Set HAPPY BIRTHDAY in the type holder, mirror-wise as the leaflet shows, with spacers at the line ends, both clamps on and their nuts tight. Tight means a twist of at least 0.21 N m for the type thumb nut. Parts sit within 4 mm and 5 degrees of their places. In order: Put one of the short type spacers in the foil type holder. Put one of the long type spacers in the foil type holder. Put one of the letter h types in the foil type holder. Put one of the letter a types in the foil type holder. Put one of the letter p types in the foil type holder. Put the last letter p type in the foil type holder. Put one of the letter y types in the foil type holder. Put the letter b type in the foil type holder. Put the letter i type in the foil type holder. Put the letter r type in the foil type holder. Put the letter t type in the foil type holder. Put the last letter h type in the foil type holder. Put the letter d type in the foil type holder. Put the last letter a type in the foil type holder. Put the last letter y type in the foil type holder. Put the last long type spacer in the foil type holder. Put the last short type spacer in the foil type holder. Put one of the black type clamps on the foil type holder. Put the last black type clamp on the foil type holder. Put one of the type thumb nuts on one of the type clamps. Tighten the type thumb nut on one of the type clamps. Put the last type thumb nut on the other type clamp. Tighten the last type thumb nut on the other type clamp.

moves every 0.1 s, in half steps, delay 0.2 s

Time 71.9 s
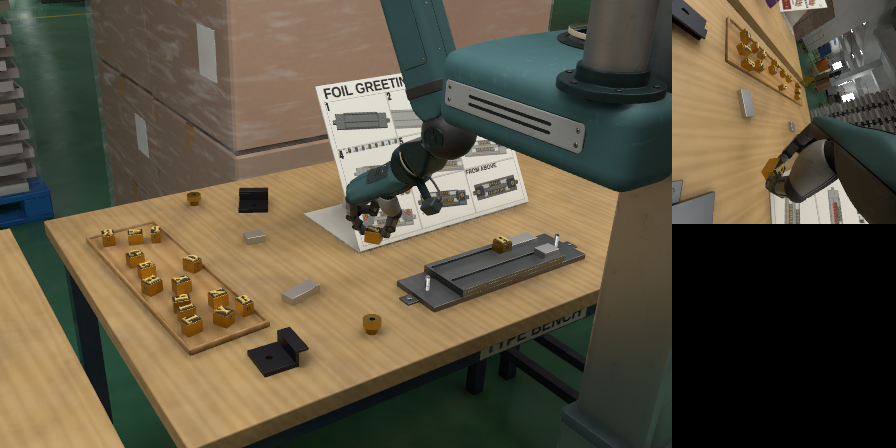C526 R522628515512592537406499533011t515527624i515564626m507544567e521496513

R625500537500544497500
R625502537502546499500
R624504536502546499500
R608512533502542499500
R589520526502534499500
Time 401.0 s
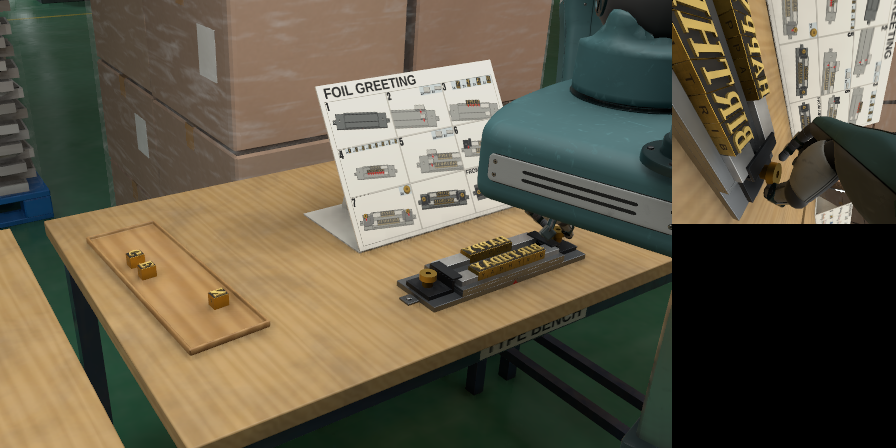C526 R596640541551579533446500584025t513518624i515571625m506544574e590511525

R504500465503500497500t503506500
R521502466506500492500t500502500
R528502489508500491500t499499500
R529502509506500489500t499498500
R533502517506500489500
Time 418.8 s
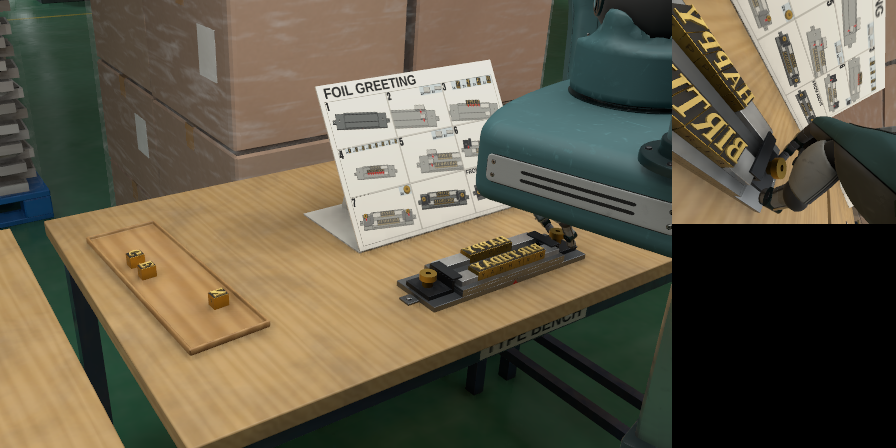C526 R598641539541590516463500593028t515513624i515568625m506543574e593505524

Rt500505500i500501500
Rt500505500
Rt500505500
Rt500505500
Rt500505500
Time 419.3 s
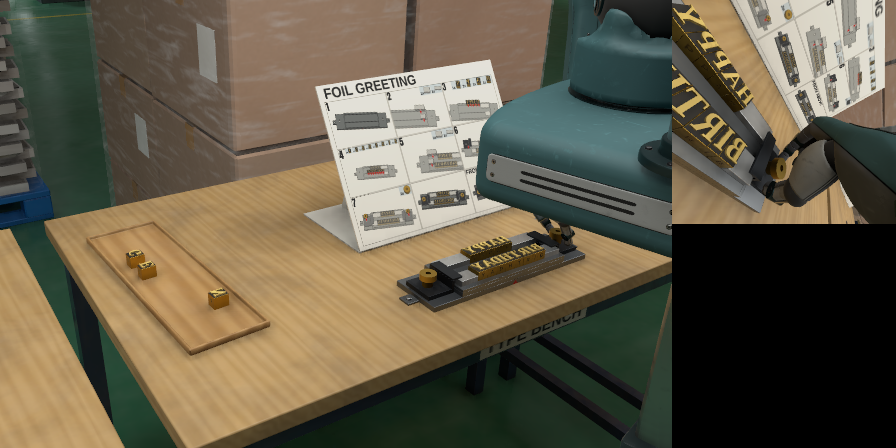C526 R598641539541590516463500593020t515521624i515568626m506543574e593505524

Rt500505500
Rt500505500
Rt500505500
Rt500504500
Rt500504499i500494499
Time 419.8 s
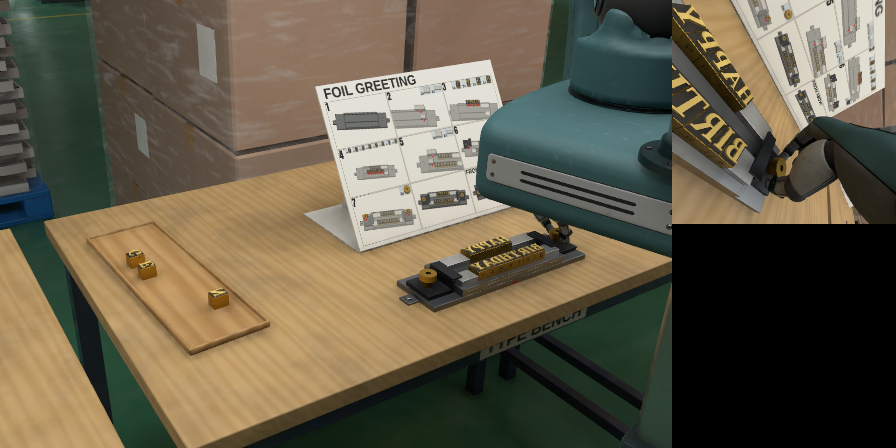C526 R598641539541590516463500593012t516528625i515568626m506543574e593505524

Rt501515495i502484495m500500497
Rt502524491i504475491
Rt502527489i504473490m500500497
R500500500m500500497
Rm500500497
Rm500500497
R501500502498504504500m500500497
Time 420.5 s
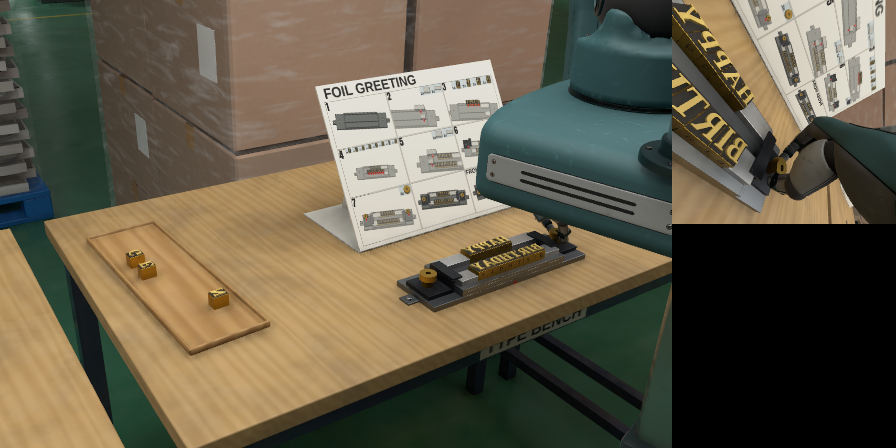C526 R598641539541590516463500593008t515531624i515565625m506544569e593505524

R501500502497510508500
R503498503495518515500m500500497
R503498503494522521500
R504498505496528522500m500500497
R505498503496530522500
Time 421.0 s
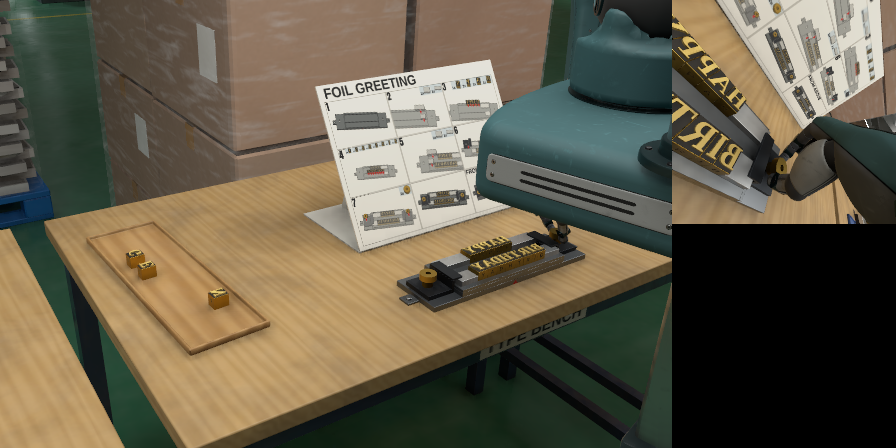C526 R598641539533594509474500597009t515531624i515565625m506544565e594503523

R505500503497532524500
R504500502497532524500m500501499
R506498500498532523500
R506500500501532523500
R506500500503532521500
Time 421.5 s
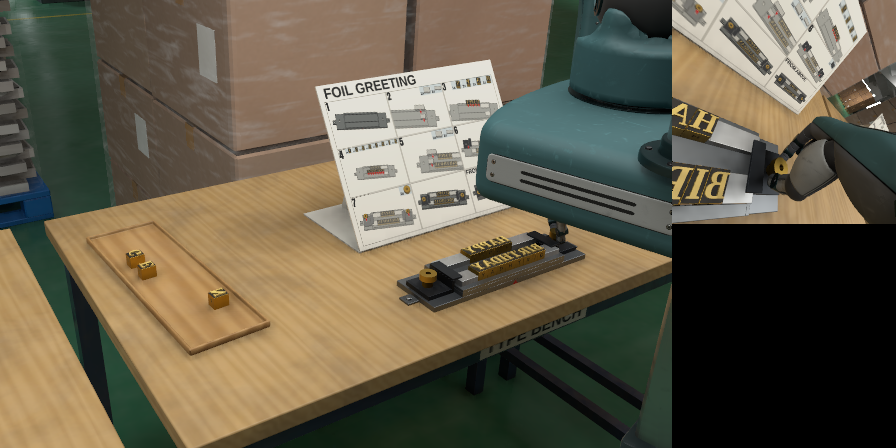C526 R598641539514599500502500600009t515531624i515565625m506545563e596500522

R506500500503534521500
R506500500504534523500
R506500498506534522500
R506502498507532520500
R506502498507532520500
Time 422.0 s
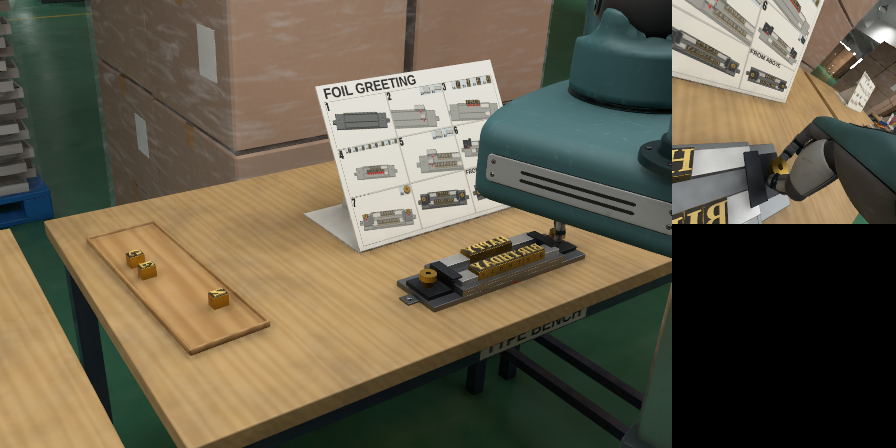C526 R598641539494600502531500595009t515531624i515565625m506545562e599501521

R506502498509530519500
R503502497510528518500
R503502497509522513500
R503502497506516510500
hold
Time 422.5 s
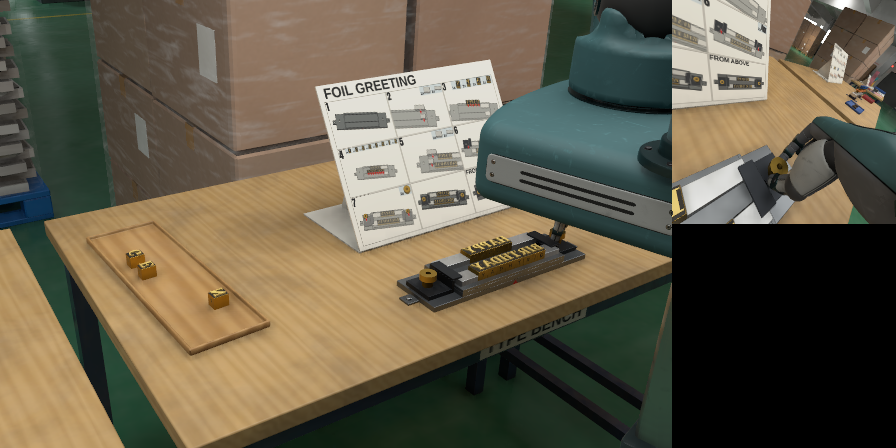C526 R599641539480597513554500584009t515530624i515565625m506545562e601504522

Rt503521493i503481493
Rt501507498i501493498
Rt500499500i500501500
R500500500t499497500i500503500
Rt499496500i500505500
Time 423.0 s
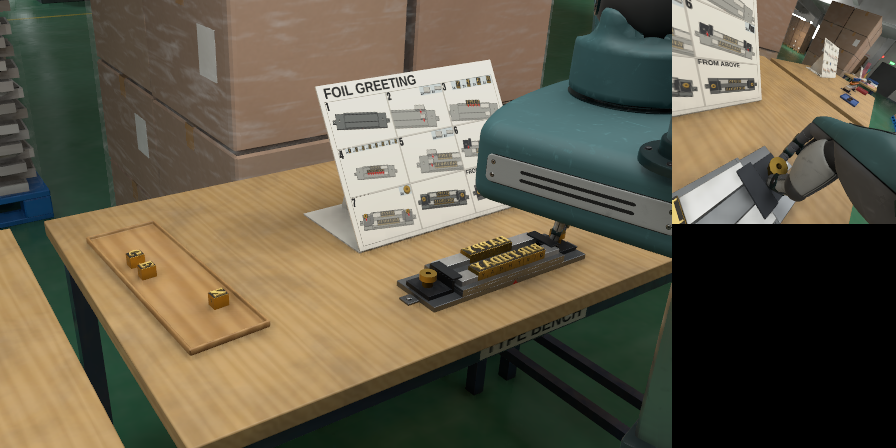C526 R599641539478596515557500582011t515529624i515565625m506545562e602504522

Rt500492500i500508500m500499505
Rt500491500i500505500m500499506
Rt500490500m500501507
Rm500500506
Rt501490501m500500505
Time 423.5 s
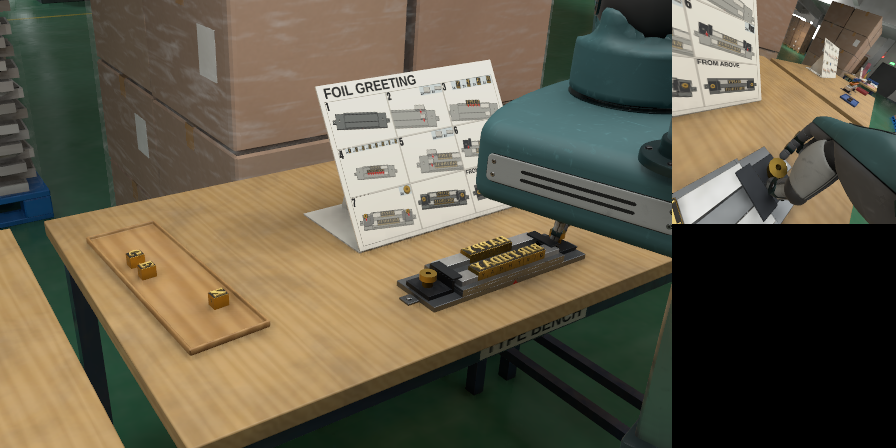C526 R599641539478596515557500582019t515525623i515573625m506544568e602504522

Rt501490501
Rt501489501m500500502
Rt501489501
Rt502488501
Rt502488502
R498500494499498498500t502487502
R496500495498490491500t502487502
R493500495497476481500t502486501
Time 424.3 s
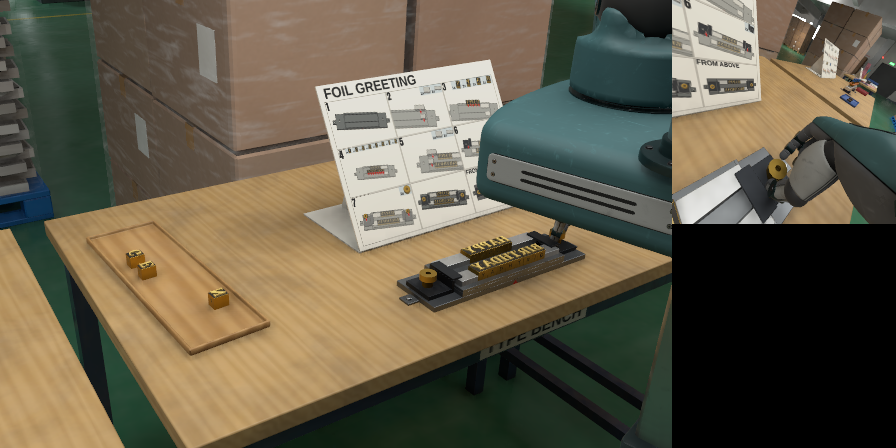C526 R599641539478596516557500582020t514523624i515573625m506544574e602504522

R492500497495458467500
R490502495492442454500
R488502495493432446500t500486501
R486502496493428443500
R488504495493428443500t501492500
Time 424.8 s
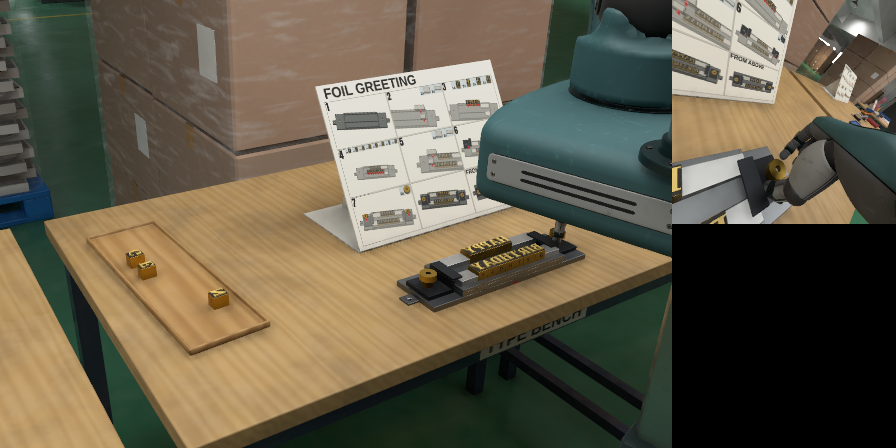C526 R599640539500600508525492597025t515519625i515573625m506544574e598503522

R489504496495434446500t502496500
R492502497497448457500t500507499
R496500498499466472500t499505499i500496500
R497500500498484486500t499506499
R498500501499494496500t500505500i500496500
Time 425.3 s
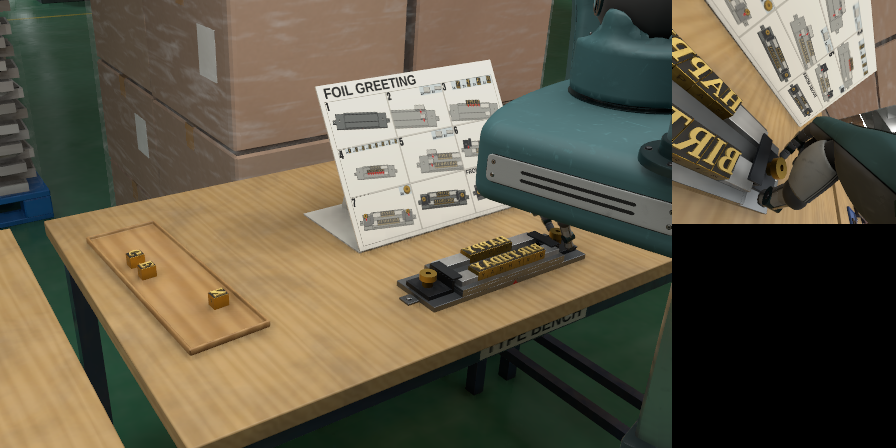C526 R598641539538591515468498595030t516513625i515573625m506544574e593505524

R500500500t500505500i500496500
Rt500505500i500496500
Rt500505500i500496500
R500500500t500504500i500501500
Rt500504500
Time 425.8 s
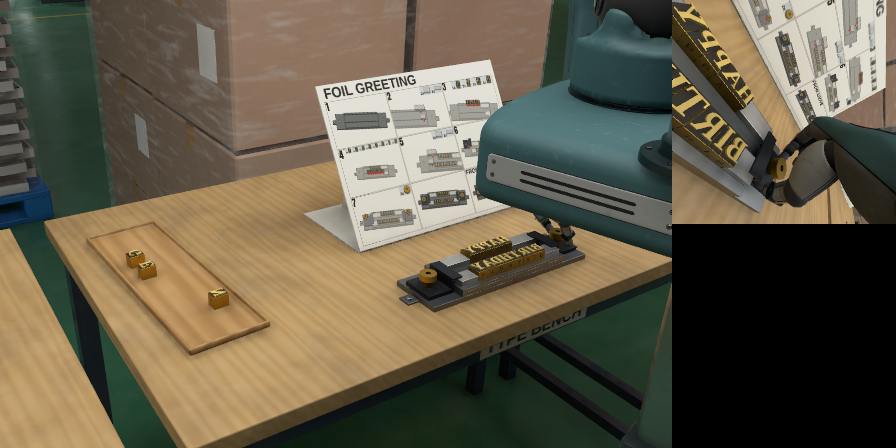C526 R598641539541590516463500593020t515520624i515567625m506544574e593505524

Rt500505500
hold
Rt500505500
Rt500504500
Rt499504500
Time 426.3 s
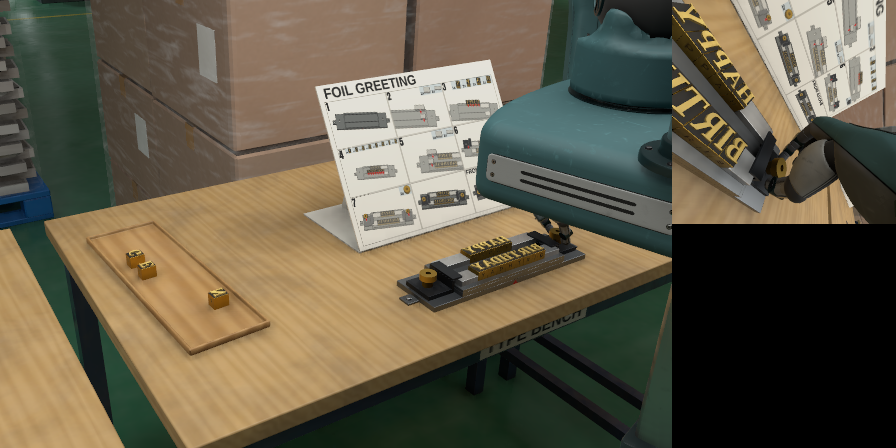C526 R598641539541590516463500593014t516527624i515568625m506544574e593505524

Rt500505499i500495499
Rt501515495i502484496m500500497
Rt502523491i503476492
Rt502523491m500500497
Rt502524491i504477492m500500497
Rm500500497
R500498500498504504500m500500497
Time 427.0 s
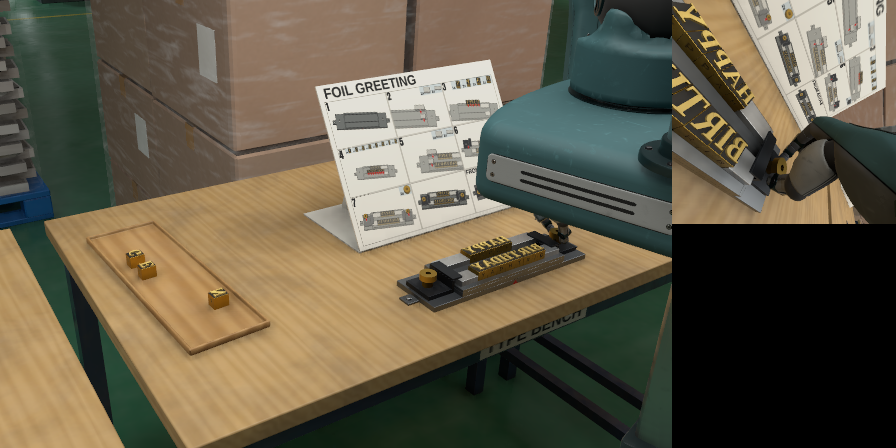C526 R598641539541590516463500593009t516531624i515566625m507544571e593506524

R501498502498510510500t502525490i503476491m500500497
R501500502495518515500t502527489i503475490m500500497
R503498503493522519500m500500497
R503498503494526521500m500500497
R504498502496530522500t505527489
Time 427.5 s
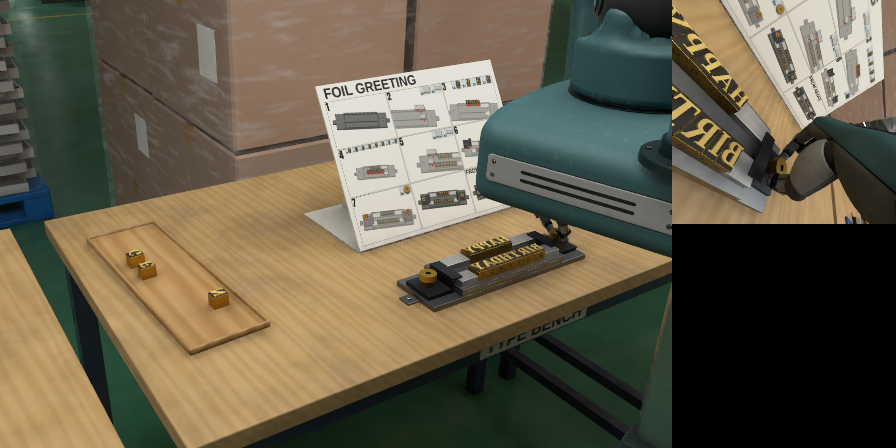C526 R598641539535593510472500596009t514531624i517565625m507544566e594503523

R504498502497532524500
R505498503497532524500
R507498502498532523500
R506498500501532523500
R506500500501534523500t506527489m500501499
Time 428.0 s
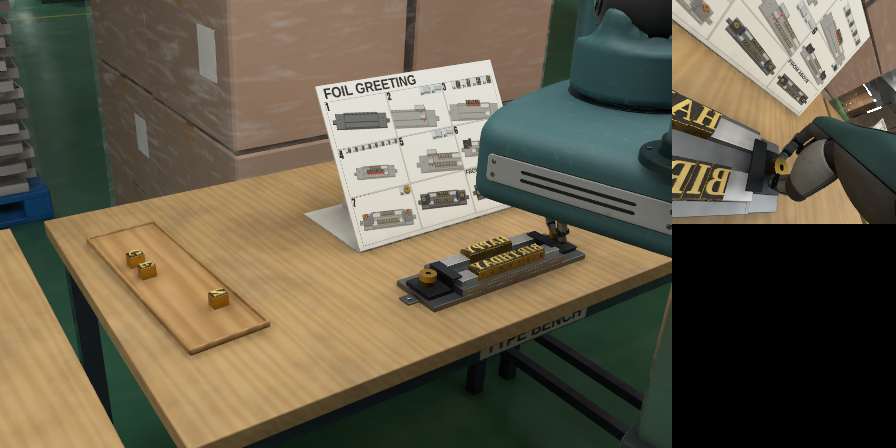C526 R598641539516599500499500600009t514531624i517565625m507544563e597501522

R506500500503534521500
R506500500506532522500
R504500499506532522500
R504500499506534522500
R504500499508532522500
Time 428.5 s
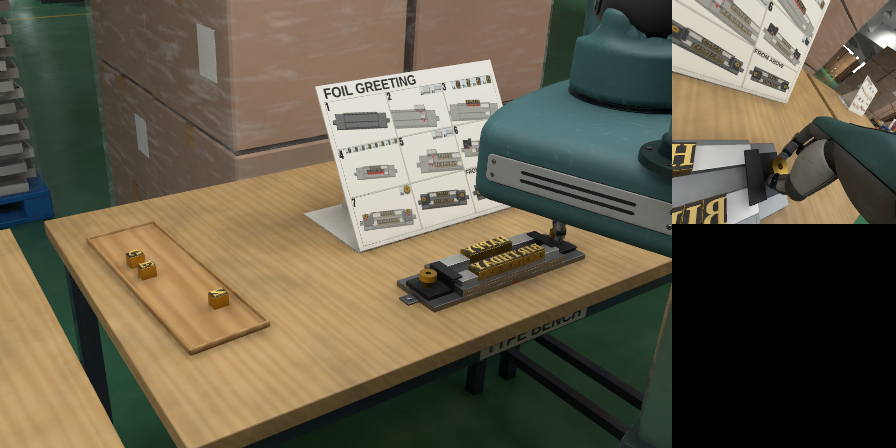C526 R599641539496600502528500596009t515531624i517565625m507545563e599501521

R504500499511530519500
R504500499510528518500
R504500499507522515500
R503500500506514510500
R502500499504508505500t506528489
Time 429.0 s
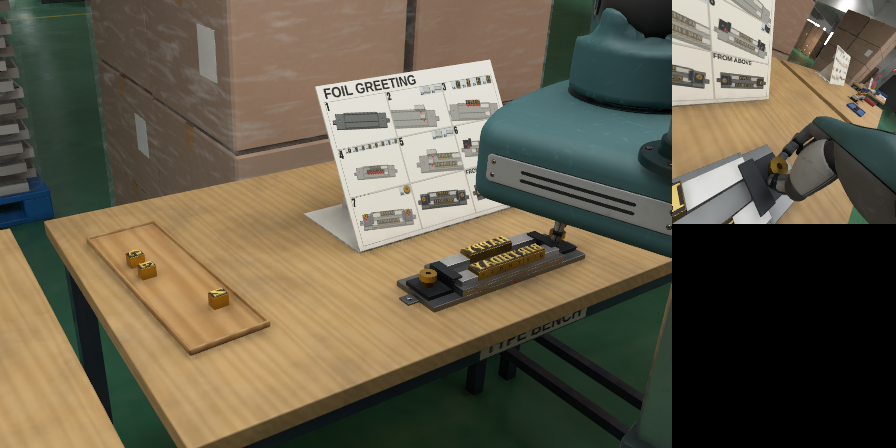C526 R599641539480597512553500585009t515530624i517565625m507545563e601504522

Rt505521493i502481494
Rt501507498i500493498
Rt499499500i500501500
Rt499497500i500503500
R500500500t499496500i500505500
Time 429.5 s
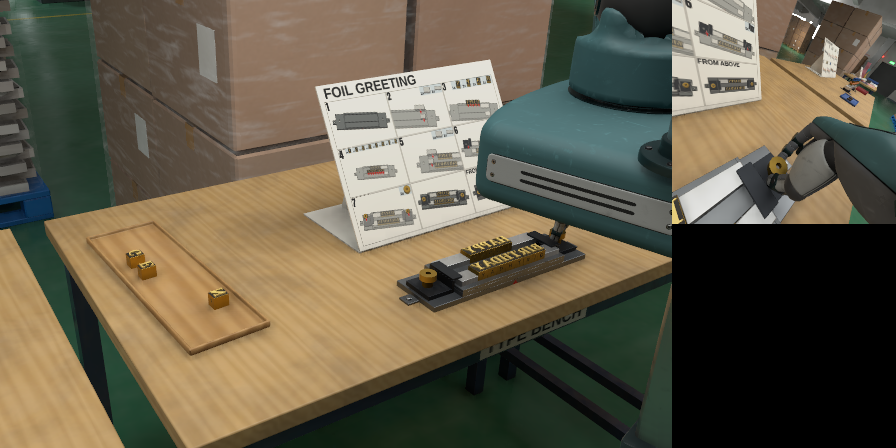C526 R599641539478596515557500582012t515529624i517566625m507545563e602505522

Rt500492500i499508500m500499505
Rt500491500i498505500m500499506
Rt500491500i498501500m500500506
Rt500490500i499499500m500500506
Rt501490501m500500505
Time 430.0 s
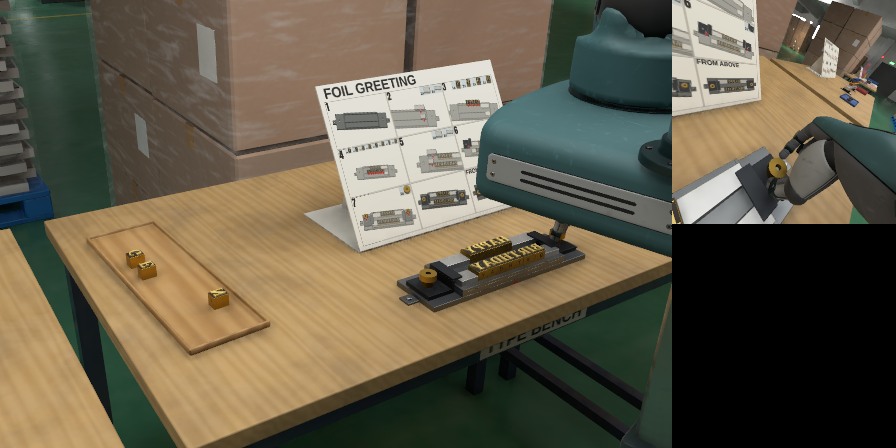C526 R599641539478596516557500582019t515525624i515573625m507544568e602504522

Rt501490501m500499504
Rt501489501
hold
Rt501488501
Rt502488502
R498500494499498498500t502487502
R496500495498490491500t502487502
R493500495497476481500t502487501
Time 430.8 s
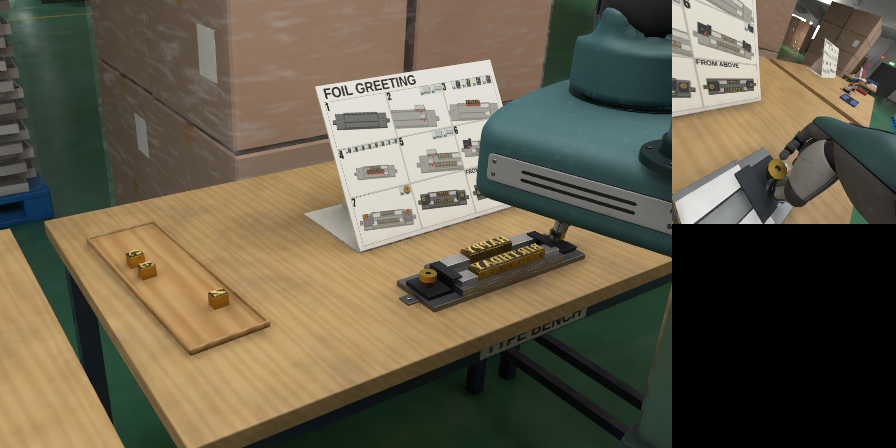C526 R599641539478596516556499583019t514523624i515572625m507543574e602504522

R492500497495458467500t502486501
R490502495492440454500
R488502495493432446500
R488504495493428443500t501489500
R488504495493430443500
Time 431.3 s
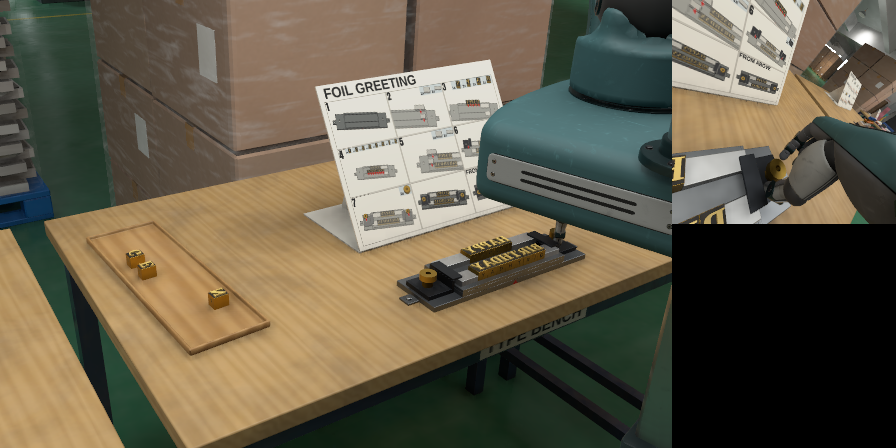C526 R599640539505600508518491598025t515517625i515572625m507543574e598503522

R489502496495434446500t501496500
R492502497497448457500t499506500
R496502498498466470500i500496500
R497502500498484486500t499506499
Rt500506499i500496500
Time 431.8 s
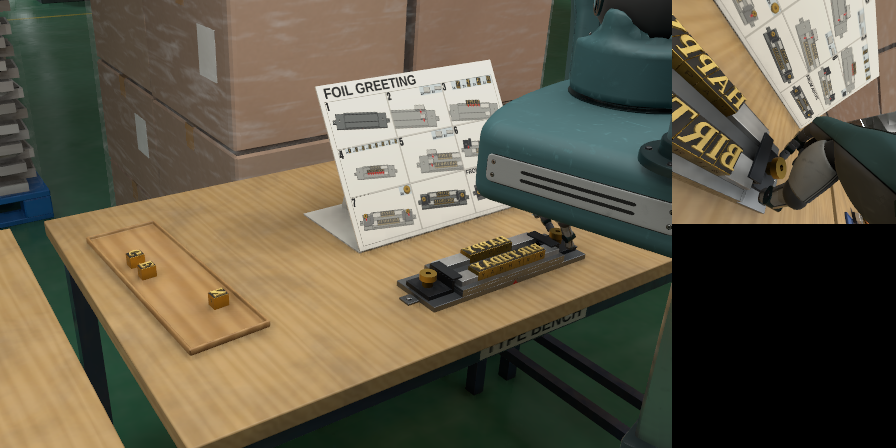C526 R598641539540591515466499594028t515515625i515571625m507543574e593505524

Rt500505499i500496500
R500500500500500500500t500504500i500496500
Rt500504500i500496500
Rt500504500i500501500
Rt500504500
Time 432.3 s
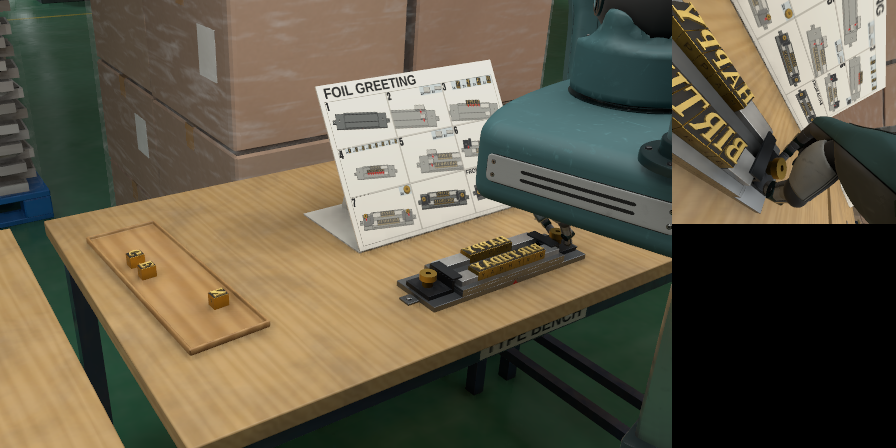C526 R598641539541590516463500593018t515522624i515566625m507543574e593506524

Rt500504500
Rt500504500
Rt500504500
Rt500504500
Rt500501500
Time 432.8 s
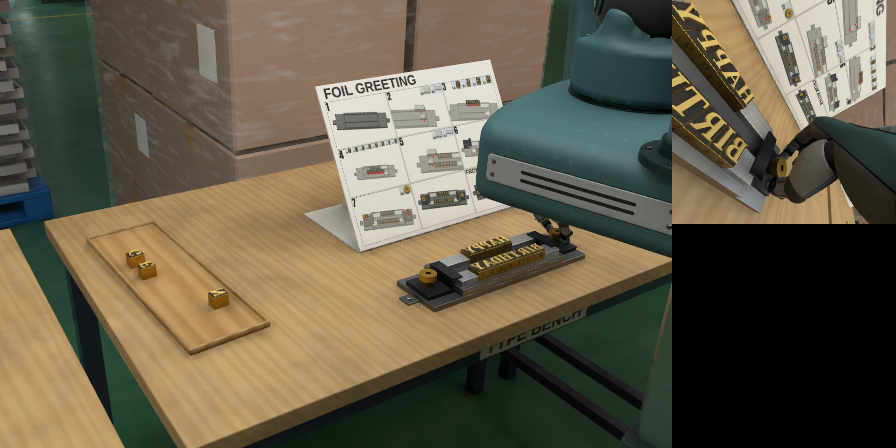C526 R598641539541590516463500593013t516528624i515568625m507543574e593506524

Rt500508498i501490498m500500499
Rt501518494i503480494m500500497
Rt502526490i504473490
Rt502526490i504475490m500500497
Rt502526490i504474490m500500497
Rm500500497
R500498500498504504500m500500497
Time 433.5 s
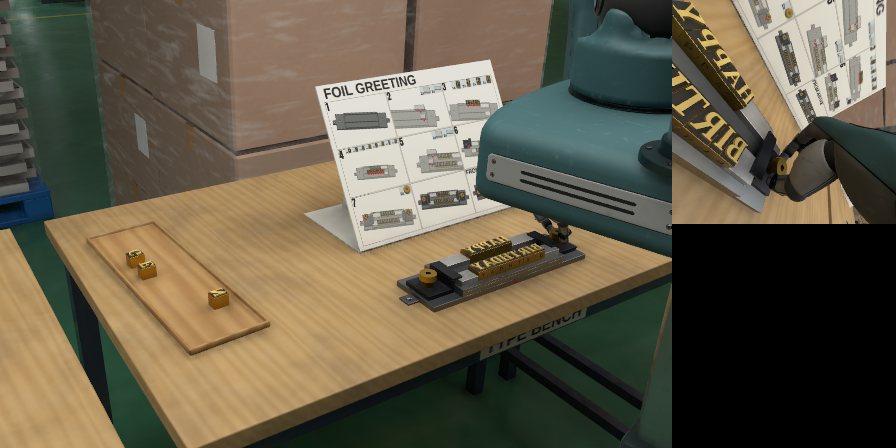C526 R598641539541590516464500593009t516530624i515565625m507543570e593506524

R501498502498510510500
R501498502495518515500m500500497
R504498502493522519500
R504498502496526522500m500500497
R504498502497530524500
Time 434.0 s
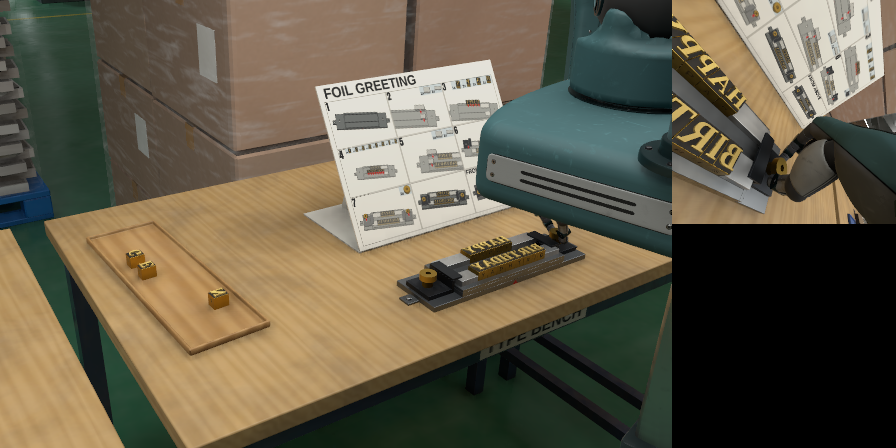C526 R598641539534594509474500597009t515530624i515565625m507543565e594503523

R504498502497532524500
R507498502497532524500t504526490m500501499
R506498500498532523500
R506498500501532523500
R506498500501534523500
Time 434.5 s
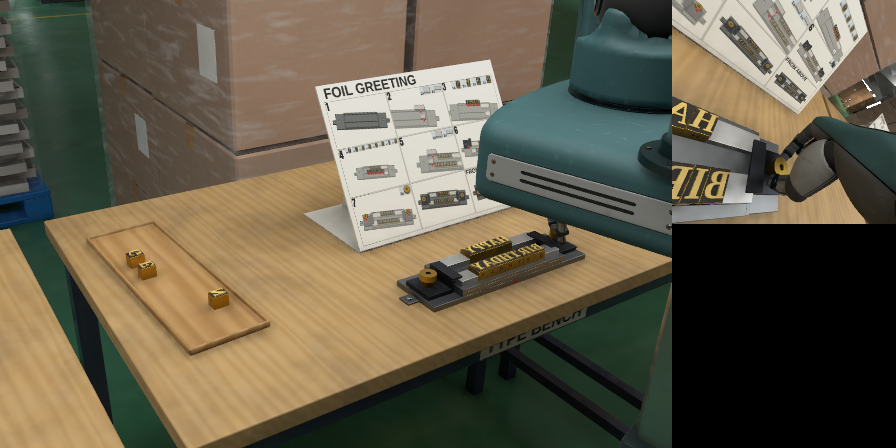C526 R598641539514599500502500600009t515530624i515565625m507544563e597501522

R506500500503534521500
R504500499506532522500
R506500498506532522500
R506500498507532520500
R506500498508532522500
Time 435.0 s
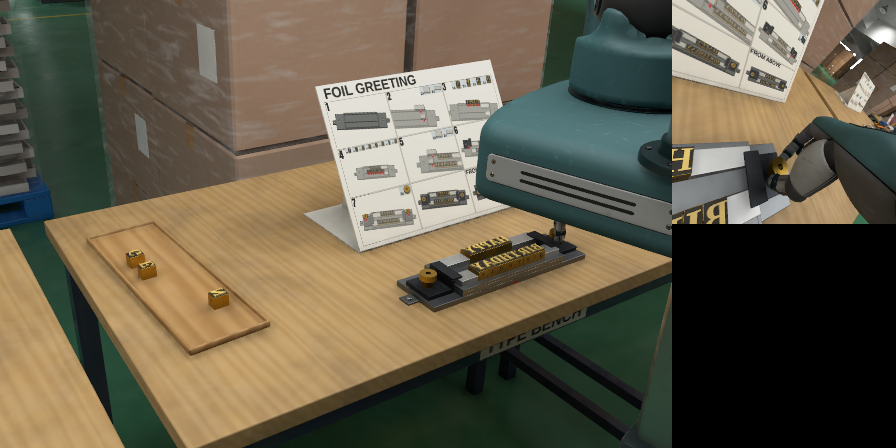C526 R598641539494600502531500595009t514530624i516564625m507544563e599501521

R506500498510530521500
R505500496510528518500
R503500497507522515500
R503500497506516510500t506527490i504475490m500501500
hold
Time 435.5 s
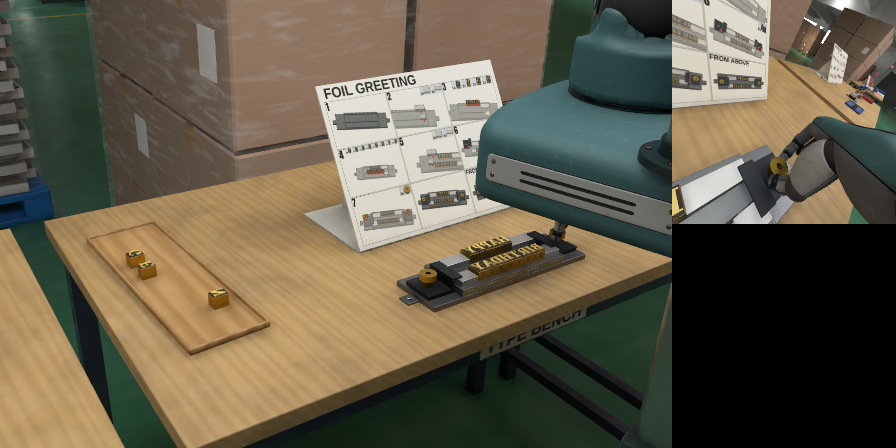C526 R599641539480597513554500584009t514530624i516564625m507544563e601504522

Rt504521493i502481493
Rt501507498i500493498
Rt499499500i499501500m500499500
Rt499497500i500503500
Rt500496500i500505500
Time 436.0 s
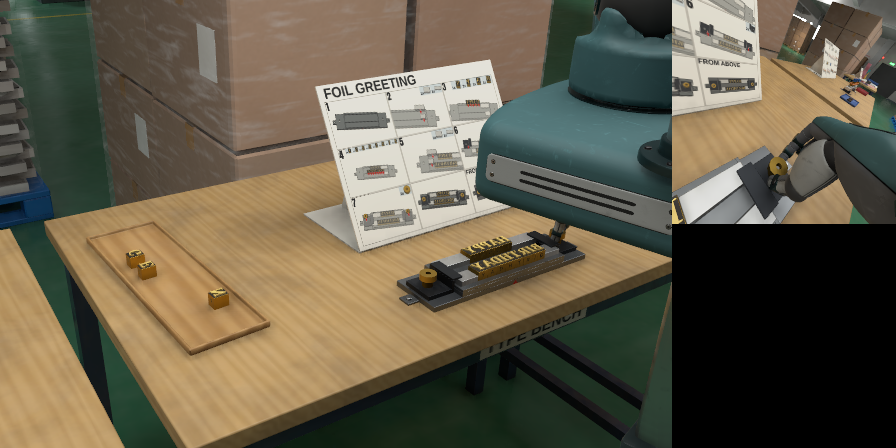C526 R599641539478596515557500582012t514528624i516565625m507545563e602505522

R500500500t501492500i500508500m500499505
Rt501492500i499505500m500499506
Rt502492500m499501507
Rt502492501m499500506
Rt502491501m500500505
